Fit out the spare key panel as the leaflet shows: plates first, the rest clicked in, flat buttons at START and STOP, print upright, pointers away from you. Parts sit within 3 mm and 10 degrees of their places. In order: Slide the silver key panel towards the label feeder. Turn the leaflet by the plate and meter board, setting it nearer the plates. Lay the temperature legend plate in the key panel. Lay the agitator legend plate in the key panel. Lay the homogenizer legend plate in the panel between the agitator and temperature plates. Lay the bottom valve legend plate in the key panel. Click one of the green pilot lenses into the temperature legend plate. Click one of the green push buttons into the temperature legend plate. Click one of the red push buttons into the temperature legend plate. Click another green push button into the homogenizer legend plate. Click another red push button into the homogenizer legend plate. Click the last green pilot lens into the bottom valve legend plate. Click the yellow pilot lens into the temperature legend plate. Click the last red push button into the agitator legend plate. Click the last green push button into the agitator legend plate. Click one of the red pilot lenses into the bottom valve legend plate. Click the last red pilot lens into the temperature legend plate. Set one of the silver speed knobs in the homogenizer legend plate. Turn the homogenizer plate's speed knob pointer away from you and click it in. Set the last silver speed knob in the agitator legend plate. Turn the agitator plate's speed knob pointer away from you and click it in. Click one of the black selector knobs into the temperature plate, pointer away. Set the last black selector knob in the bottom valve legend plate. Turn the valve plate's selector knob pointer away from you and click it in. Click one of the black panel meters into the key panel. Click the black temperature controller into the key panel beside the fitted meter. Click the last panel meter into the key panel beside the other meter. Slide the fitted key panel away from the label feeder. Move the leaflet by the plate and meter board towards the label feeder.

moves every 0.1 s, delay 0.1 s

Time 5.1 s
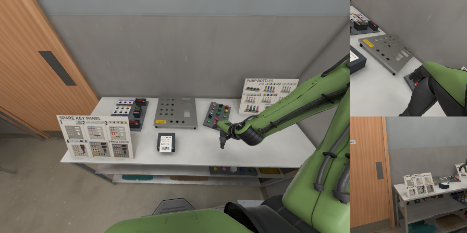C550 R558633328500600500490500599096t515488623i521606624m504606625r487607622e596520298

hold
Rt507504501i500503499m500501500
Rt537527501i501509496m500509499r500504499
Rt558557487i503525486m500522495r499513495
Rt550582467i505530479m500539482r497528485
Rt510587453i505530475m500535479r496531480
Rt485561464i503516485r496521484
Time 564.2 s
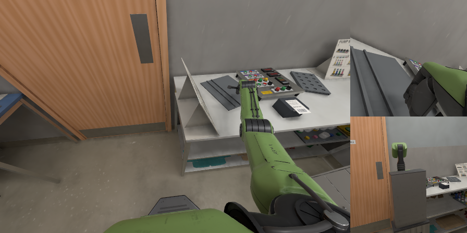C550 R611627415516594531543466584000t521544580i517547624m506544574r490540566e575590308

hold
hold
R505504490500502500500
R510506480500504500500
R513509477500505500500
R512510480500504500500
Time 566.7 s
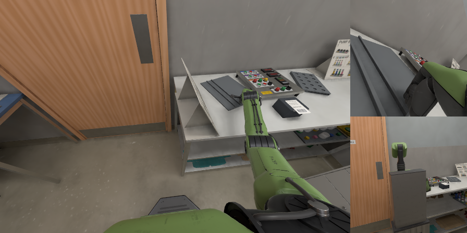C550 R617637403518594530548466580000t521544580i517547624m506544574r490540566e580601297

R500503500
R500504500
R499504500
R499503500
R500503500
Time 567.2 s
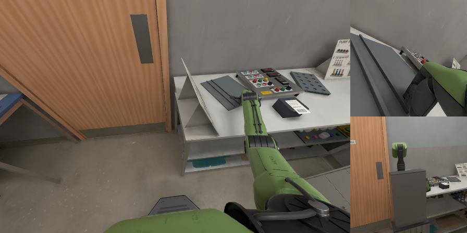C550 R616639403517594530548466581000t521544580i517547624m506544574r490540566e580602297

R500504500500499500500
R500505500
R500506500i500502501
R500500500
R500501500499500500500
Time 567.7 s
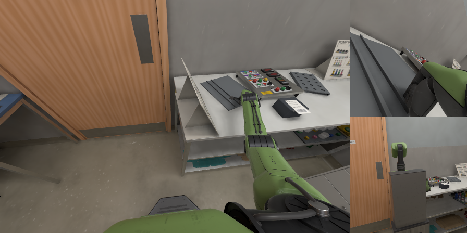C550 R617639404517594530548465581000t521544580i517547624m506544574r490540566e580601298

hold
hold
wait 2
R500501500
R498501500
R495501500i499499500
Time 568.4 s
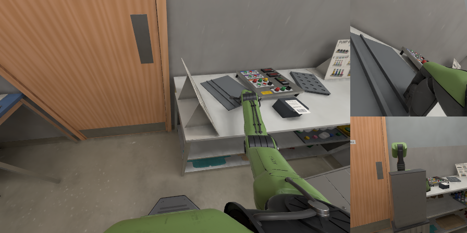C550 R616639403518594530548465581000t521544580i517549625m506544574r490540566e580602297

R493501501499499501500
R493500502
R494500502500499500500
R494500501
R494500501500499500500
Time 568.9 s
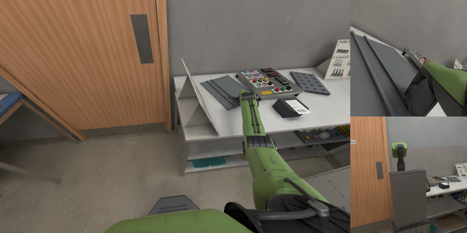C550 R613639404517594530547466582000t521544580i517547624m506544574r490540566e579602297

R493500502500499500500
R493500502500499500500
R492500502500499500500
R492500502500499500500
R492500502500498500500
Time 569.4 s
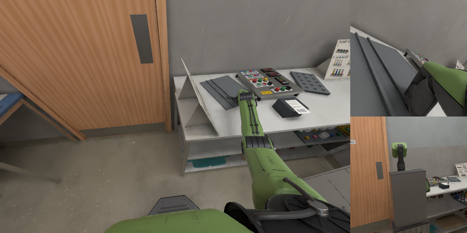C550 R610639405516594530545466583000t521544580i517548625m506544574r490540566e577603297

R492500502
R492500502
R493500502500499500500
R493500502
R493500502500498500500
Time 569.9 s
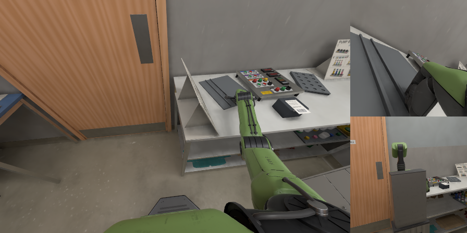C550 R607639405515594530544466584000t521544580i517548624m506544574r490540566e576604298

R493500502
R492500502
R492500502500499500500
R492500502500498500500
R493500502
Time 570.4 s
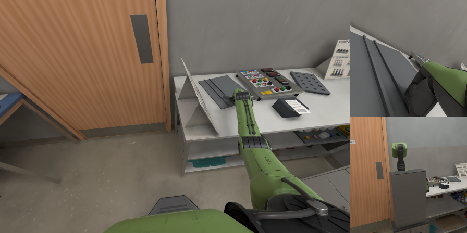C550 R604639406515594530542467585000t521544580i517548624m506544574r490540566e575604298

R492500502
R492500502500499500500
R493500502
R493500501500499500500
R493500501501498500500
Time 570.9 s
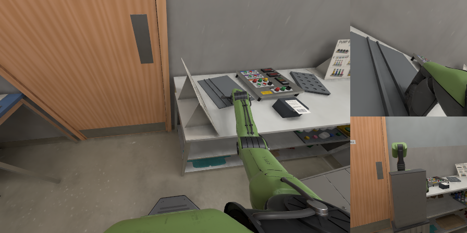C550 R601639406514594530540467585000t521544580i517548624m506544574r490540566e574605298

R493500502
R493500502500499500500
R492500502500499500500
R493500502500499500500
R495500501500499500500
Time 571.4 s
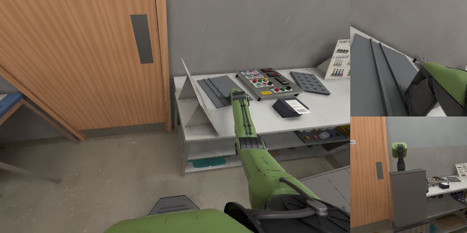C550 R598639407513594531538466586000t521544580i517547624m506544574r490540566e573605298

Ri500501500
hold
Ri499502500
hold
hold
R497500501500499500500i499503501
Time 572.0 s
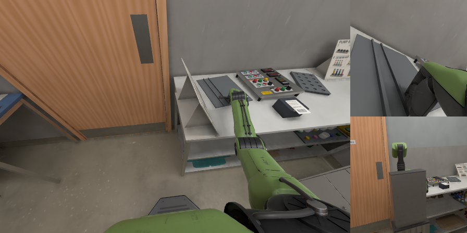C550 R597639407513594531538466586000t521544580i517546624m506544574r490540566e572606298

R494500502i499504501
R493500502500498500500
R492500502
R492500502500498500500i499504501
R491500503i499505501
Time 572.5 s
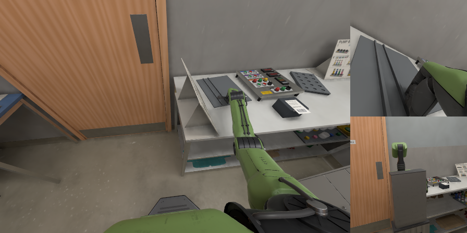C550 R594639408513594531536466587000t521544580i517547624m506544574r490540566e571606298

R491500503500498500500
R491500503i499505501
R492500503500498500500i499505501
R492500503i499505501
R491500502i499506501
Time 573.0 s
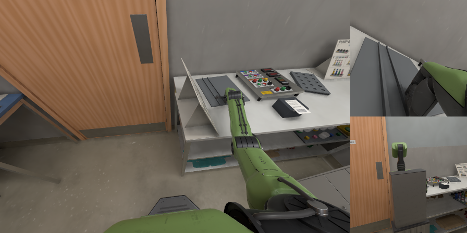C550 R591639409512594532533466588000t521544580i517549625m506544574r490540566e569606299

R491500502500498500500
R492500503
R492500503
R494499502500499500500
R497496501
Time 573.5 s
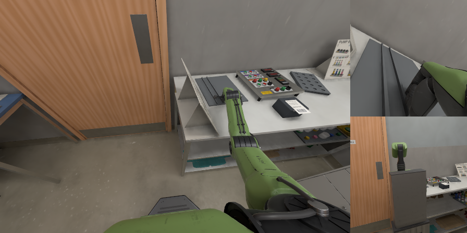C550 R587639410511594532531466589000t521544580i517550625m506544574r490540566e567606300

R501490501500501500500
R503483500
R504477498500502500500i500501500
R504475497500502500500i500498500
R503482498
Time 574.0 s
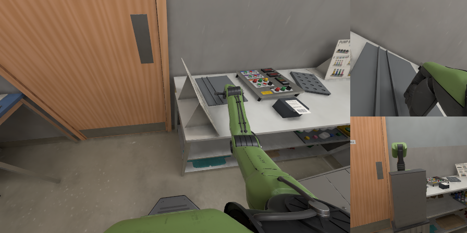C550 R588631410512594532533466588000t521544580i517549625m506544574r490540566e568605300

hold
R500500500500500500500
hold
Ri500499500
R500497500
R500493500e500493500
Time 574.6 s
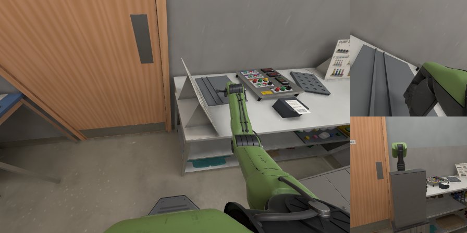C550 R588628409512594531534466588000t521544580i517548625m506544574r490540566e569605300

R500487500e500487500
R500483500e500482499
R500480499e500480500
R500475500e500478500
R500473500e500478501
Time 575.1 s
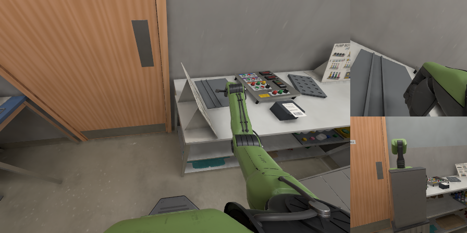C550 R588628409512594532534466588000t521544580i517547624m506544574r490540566e569606300

R500475500e500479501
R500479500e500480500
R500480500e500480500
R500480500e500480500
R499481500e500480499
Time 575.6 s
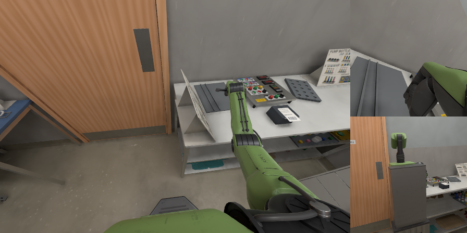C550 R589626409512594532534466588000t521544580i517547624m506544574r490540566e569605300

R499480499e500479499
R500478499e500478500
R500477500e500477500
R500477500e500477500
R500477500e500477500
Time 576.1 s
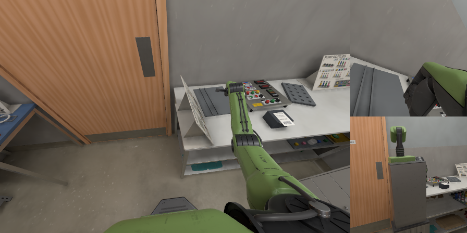C550 R588627409512594532534466588000t521544580i517547624m506544574r490540566e569606300

R500476500e500477500
R500476500e500477500
R500477500e500478500
R500479500e500479500
R500479500e500479500
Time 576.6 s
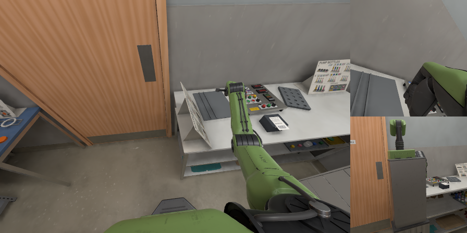C550 R588626409512594532534466588000t521544580i517547624m506544574r490540566e569604300

R500479500e500479500
R500478500e500479500
R500479500e500479500
R500479500e500479500
R500482500e500480499
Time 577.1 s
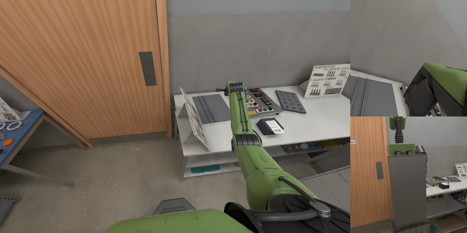C550 R588627409512594532534466588000t521544580i517547624m506544574r490540566e569604300

R500486500e500482499
R499492499e500488499
R499496500
R500499500
hold
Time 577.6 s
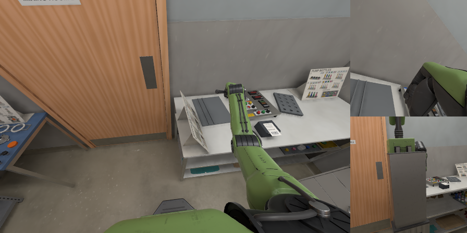C550 R588628409512594531534466588000t521544580i517547624m506544574r490540566e569605300

hold
hold
Ri500501500
Rt499501508i499509503m500500504
Rt498492529i500528505m499504522
Rt495468543i502544504m498527543
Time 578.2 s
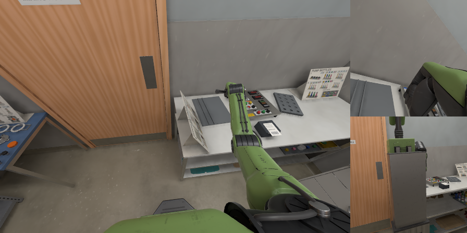C550 R589628409512594531534466588000t521544585i517551625m506544577r490540566e569605300

Rt495449534i503548498m500552545
Rt496454515i506533496m501555527
Rt498472500i505518496m502535507
Rt500489497m501517499
hold
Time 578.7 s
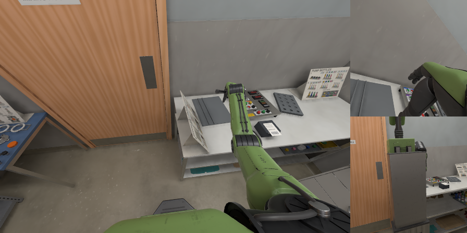C550 R589628409512594531534466588096t515491624i523604625m506601626r490540566e569605300

hold
Rt500499500m500501500
hold
hold
R498499500t500503501i500499500m500498500
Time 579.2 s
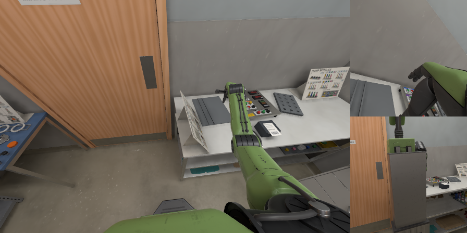C550 R589628409512594532534466588096t515487623i523605624m506606625r490540566e569605300

R490498499498497498500t500512501i500491501m500490500
R481497497495494496500t500511501i500487501m500487500
R472498496493490493500t500512500i500487500m500487500
R466499495492487492500t500511500i500489500m500488500
R464500494492486491500t500512500i500490500m500488500
